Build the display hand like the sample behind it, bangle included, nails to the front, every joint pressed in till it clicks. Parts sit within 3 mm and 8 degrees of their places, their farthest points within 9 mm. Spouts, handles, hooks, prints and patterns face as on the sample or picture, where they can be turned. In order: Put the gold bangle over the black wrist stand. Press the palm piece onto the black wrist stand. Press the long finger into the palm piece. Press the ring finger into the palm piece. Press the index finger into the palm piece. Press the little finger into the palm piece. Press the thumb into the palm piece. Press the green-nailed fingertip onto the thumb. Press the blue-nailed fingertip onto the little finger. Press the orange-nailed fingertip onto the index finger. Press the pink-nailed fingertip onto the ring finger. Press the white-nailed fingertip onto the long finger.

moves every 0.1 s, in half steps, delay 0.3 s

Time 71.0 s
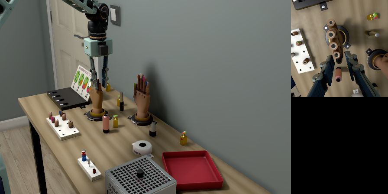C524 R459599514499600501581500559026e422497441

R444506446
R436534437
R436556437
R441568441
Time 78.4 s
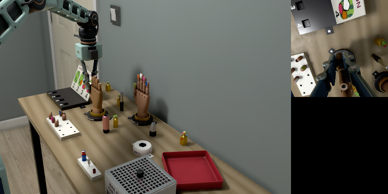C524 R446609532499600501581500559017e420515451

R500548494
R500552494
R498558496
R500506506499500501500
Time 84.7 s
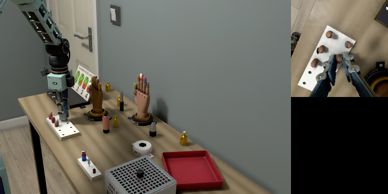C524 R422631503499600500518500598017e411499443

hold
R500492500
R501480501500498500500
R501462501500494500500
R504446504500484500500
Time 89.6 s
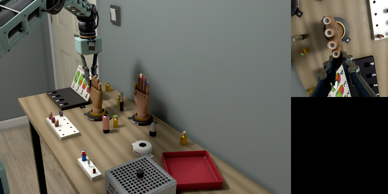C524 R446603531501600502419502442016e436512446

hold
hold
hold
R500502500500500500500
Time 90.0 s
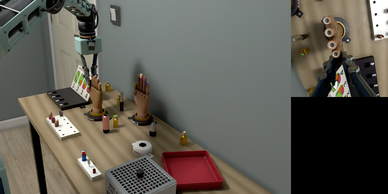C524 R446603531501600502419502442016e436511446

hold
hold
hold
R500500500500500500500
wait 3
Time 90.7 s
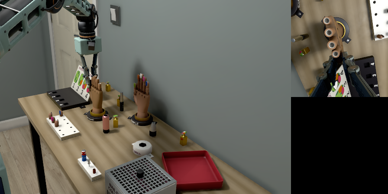C524 R446603531501600502419502442016e436511446

R500500500500500500516
hold
hold
hold
hold
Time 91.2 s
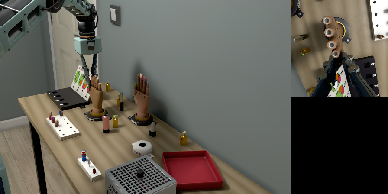C524 R446603531502600502419502442016e436510445

R501488501499500501500
R501472501
R499446499
R493426496500496500490
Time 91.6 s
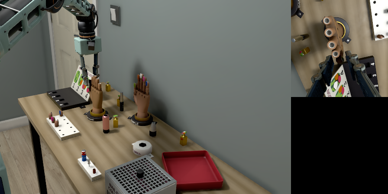C524 R446603531502600502419502442032e436510445

R480434487500492500500
R465464476499490501500
R452506467499486501500
R443542459499480501500
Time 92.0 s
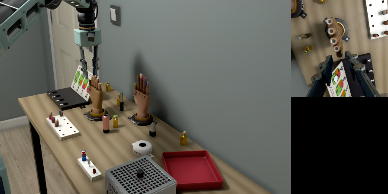C524 R446592531501600502419502441032e435507444

R440568456499478501500
R441578460499478501500
R443582462499478501500
R447580463499478501500
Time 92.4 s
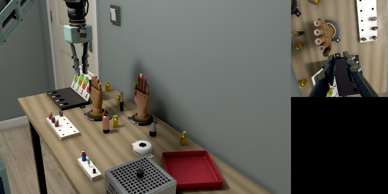C524 R436592524500600501426501432022e433498439

R452578464499482501500
R457572469499486501500
R472554480
R485536489500496500500
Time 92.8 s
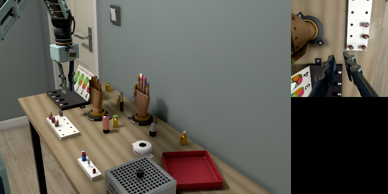C524 R424609516500600500439500421022e431497439

R496516496
hold
R500500500
hold
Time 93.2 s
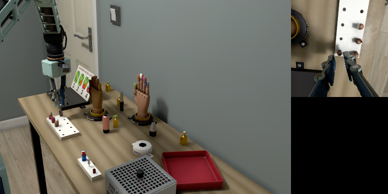C524 R417622511499600500444499417022e429500441

hold
R500506500
R500514500
R500522500
R500526500
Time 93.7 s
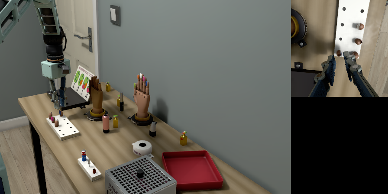C524 R417622511499600500445499417022e429500441

R500528500
R500526500
R500520500
R499512501
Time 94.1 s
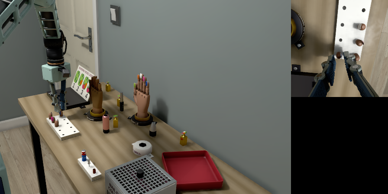C524 R417627511499600500445499417022e429502443

R500506500
hold
hold
R500500500500500500478
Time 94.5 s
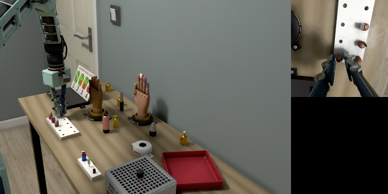C524 R417631511499600500445499417022e429505444

hold
hold
hold
hold
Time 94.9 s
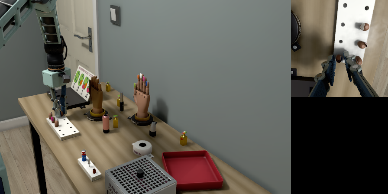C524 R417631511499600500445499417020e429505445

hold
hold
hold
R499490499
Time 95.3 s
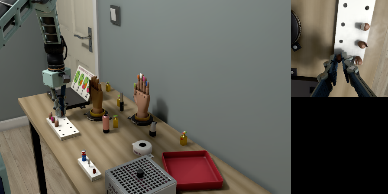C524 R417631511499600500445500417013e429505445

R500480500
R501460499500502500500
R506442500500504500500
R514422502500508500500
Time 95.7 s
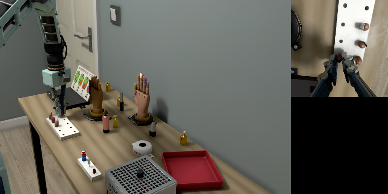C524 R417630511499600500445500417013e429504444

R526412504499512501500
R540410504499516501500
R553416505499518499500
R563422505499518499500
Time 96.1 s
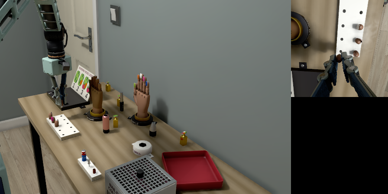C524 R419616511499600500441500419013e430498440

R570428507500518500500
R577436508500518500500
R582442507500518500500
R582452507500516500500
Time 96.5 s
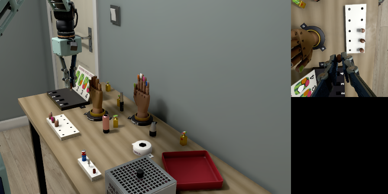C524 R431598512499600500431499428013e433490433

R582466507499516499500
R573492506499512499500
R551520503500506500500
R527530503
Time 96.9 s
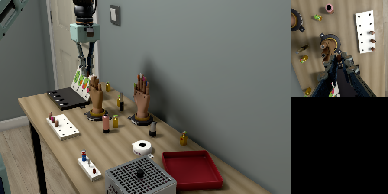C524 R449586514499600500422499437013e438489430

R510526501
R500516500
hold
hold
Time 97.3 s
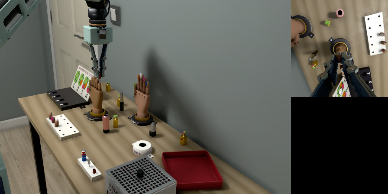C524 R459589514499600500419499441013e443494432

hold
R499502501
hold
R499504501
R500506500
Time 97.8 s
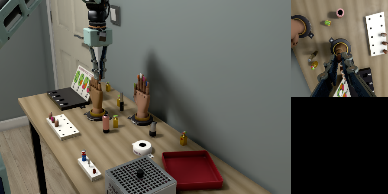C524 R458591514499600500419499441013e443494432

R500506500
R500506500
R500508500
R501510499
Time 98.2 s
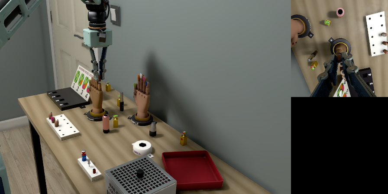C524 R458592515499600500419499441013e443494432

R500510497
R500510497
R498512496
R498514496
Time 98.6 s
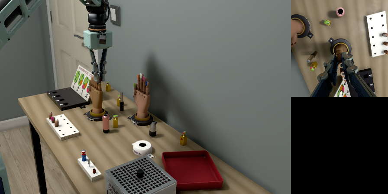C524 R458593515499600500419499441013e443495433

R498516496
R498520496
R498526496497500500500
R498530496
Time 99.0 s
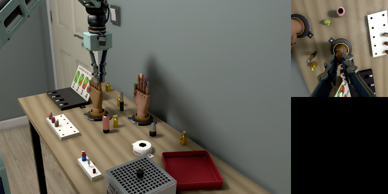C524 R458594514499600501419500441013e443495433

R500502503500500500500
hold
hold
hold
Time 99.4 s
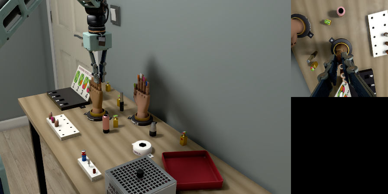C524 R458594514500600502419501441012e443495433

hold
hold
R501502501500500500516
hold
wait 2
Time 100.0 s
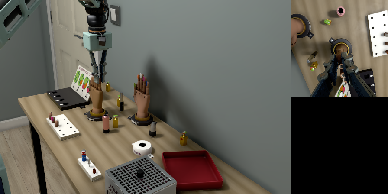C524 R458594515500600501419501441013e443495432

hold
R500492500
R499478499500500500495
R496458499
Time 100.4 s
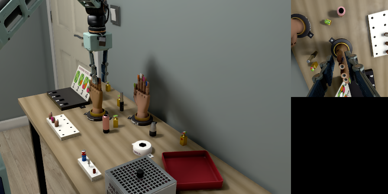C524 R459595515500600501419501441029e443495433

R490442499
R471452496500498500500
R449476491
R429510486500496500500
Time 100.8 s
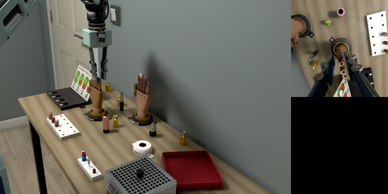C524 R458590515500600501419501441024e442493431

R417536484500494500500
R416554483497494500500
R417562484499494501500
R419568486500492500500
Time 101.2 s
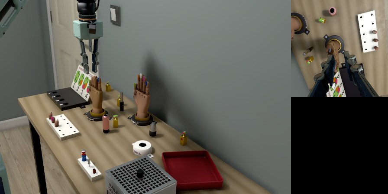C524 R448584513500600502420501440024e438487429

R420568484500492500500
R423570484499492501500
R427570485499492501500
R436570488
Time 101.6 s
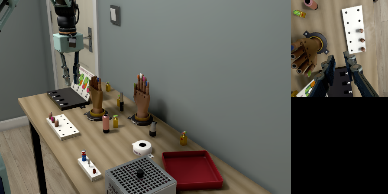C524 R430598509500600501424501435024e432487431

R446568491501496501500
R464558492
R481538497
R493520499500500500500
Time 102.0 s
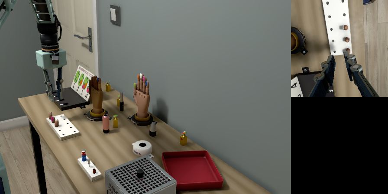C524 R413613506500600500427500432024e426491436

R497508500
hold
hold
R501506499
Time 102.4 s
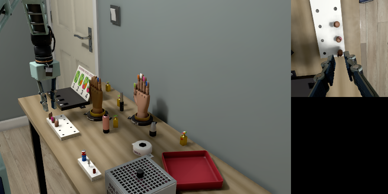C524 R408622505500600500428500431024e423495440

R501514499
R501522499
R500524500
R500524500
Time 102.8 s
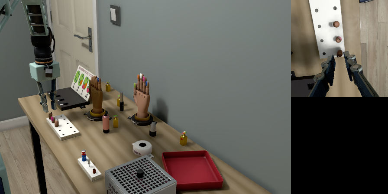C524 R408624505500600500428500431024e423495440

R500524500
R500520500
R501512501
hold
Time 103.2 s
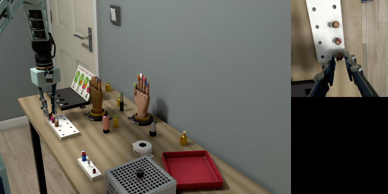C524 R408629505500600500428500431024e423498442

hold
R499500499500500500477
hold
hold
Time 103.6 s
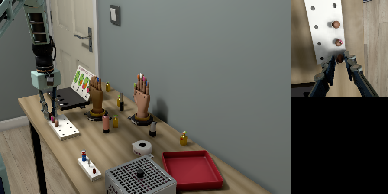C524 R408631505500600500428500431024e423500443

hold
hold
hold
hold
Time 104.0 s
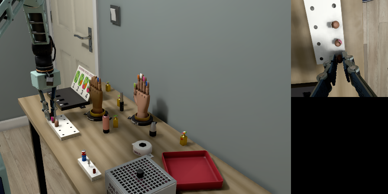C524 R408631505500600500428500431015e423500443

hold
R501490501
R501478501500502500500
R503460503500508500500
R507448504501518499500
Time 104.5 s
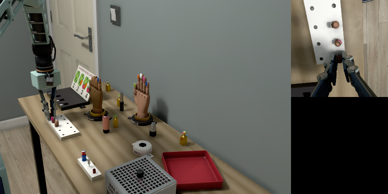C524 R408631505500600500428500431014e423500443

R513444506500538500500
R519446509500558500500
R522454512500568500500
R520462510500572500500
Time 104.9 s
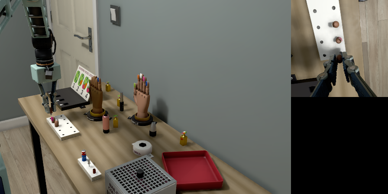C524 R409623505500600500423500436014e423496440

R522466512500574500500
R525468514500572500500
R526468513500572500500
R526468513500572500500
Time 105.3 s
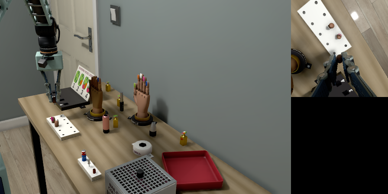C524 R413613507500600501402500480014e420491437

R528470514500574500500
R529472516499572499500
R529474516499574499500
R529474516500574500500
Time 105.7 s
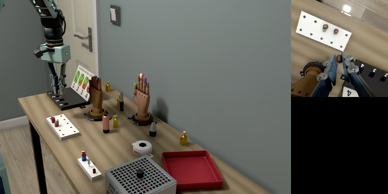C524 R419606510499600501406499535014e418489435

R529474516501572499500
R532474515501574499500
R531476517500572500500
R532476515500572500500
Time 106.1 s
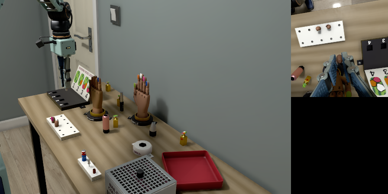C524 R425600514500600500439500579014e416490436

R533476517500574500500
R532476515500576500500
R532476518501574499500
R535476518501574499500
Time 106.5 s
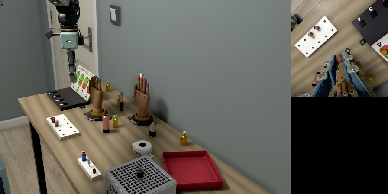C524 R432594517500600500491500600014e415491438

R535478518501572501500
R539478519501568501500
R542484522500554500500
R542492522500540500500
